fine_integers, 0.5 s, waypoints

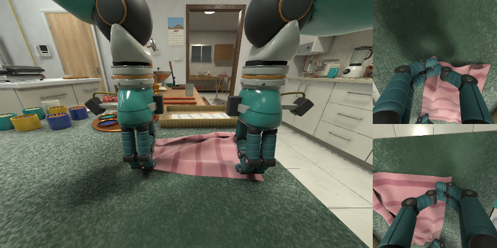R 393 -115 15, 1 -1 -100, -100 0 -1, 0, tips 0 9 138, 12 8 143, -12 9 143. L 402 80 14, 0 -1 -100, 100 0 0, 0, tips 0 5 140, 12 -4 142, -12 -3 143. Base. Head 0 22. Camera 190 0 181, 93 0 -38, 0 -100 0
39281,-11491,1473,-22213,22141,-195,0,0,868,13831,1152,818,14318,-1151,874,14298,40154,7988,1439,22183,22133,-118,0,0,502,13969,1152,-370,14213,-1151,-325,14317,0,0,0,-16,3848

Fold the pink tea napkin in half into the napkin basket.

39324,-11485,1631,-22209,22143,-209,0,0,-145,14528,1151,522,14694,-1152,600,14680,40164,7987,1470,22185,22150,-114,0,0,-1462,12828,1152,1188,13437,-1151,1617,13325,-8,-1,-1,2,3825
